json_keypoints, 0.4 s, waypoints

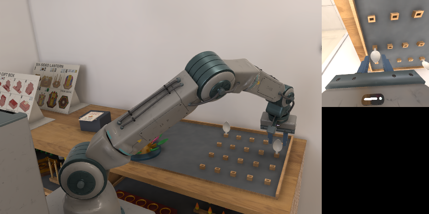R 649 -363 81, 39 1 -92, -3 100 0, 37. Base. Camera -364 -496 568, 80 50 -33, 51 -86 -5
{"arm": {"points": [602.6, -364.4, 191.6, 649.6, -391.2, 80.8, 648.1, -334.7, 80.9]}, "base": [0.0, 0.0, 0.000]}

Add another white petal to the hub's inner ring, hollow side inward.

{"arm": {"points": [620.7, -363.0, 167.3, 662.0, -390.1, 54.3, 660.4, -333.6, 54.3]}}
